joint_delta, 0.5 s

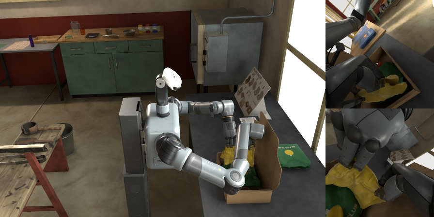R joints 61 34 -55 104 78 -61 -20, 529 106 164, 11 8 -99, -1 100 8, 0, tips 15 34 124, 24 49 124, 6 51 126, -13 48 121. L joints 25 56 -20 140 82 -84 -24, 415 104 180, 12 6 -99, -1 100 6, 0, tips 15 -36 124, 24 -51 125, 6 -52 125, -13 -48 121. Torso joints 634. Base. Camera 91 -1305 1210, -3 87 -48, 100 1 -4

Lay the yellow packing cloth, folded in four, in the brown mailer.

R441538519525517540443500t506536484i498480490m500486493r500500499 L553470392492410492552500t506465483i498521490m500511494r500500500
